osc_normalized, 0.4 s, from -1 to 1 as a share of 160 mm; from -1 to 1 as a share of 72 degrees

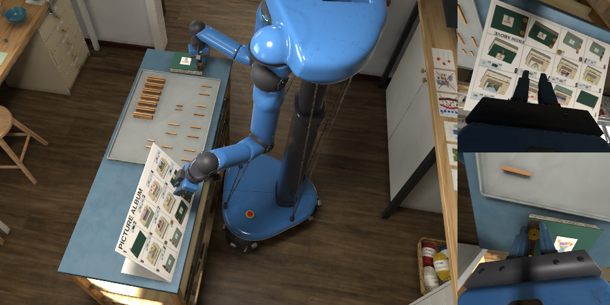R 380 -351 55, 0 0 -100, 96 27 0, 24. L 371 423 210, 50 0 -87, 0 100 0, 22. Base. Camera 155 1089 1510, 3 -54 -84, -100 -6 1

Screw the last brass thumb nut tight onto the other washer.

[0.015, -0.003, -0.007, 0.000, 0.000, -0.708, 0.99, 0.000, 0.000, 0.000, 0.000, 0.000, 0.000, 0.53, 0.000, 0.000, 0.000]
